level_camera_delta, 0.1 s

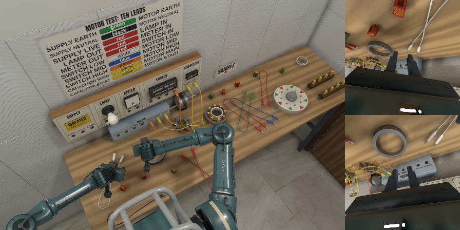R -138 1132 597, -15 82 55, -96 1 -28, 26. L -257 1183 506, 15 81 56, -96 -1 28, 26. Base. Camera 1288, -1 83 56, 100 1 0

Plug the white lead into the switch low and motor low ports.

R489506501500502500500 L473501526500482500500 B500500500
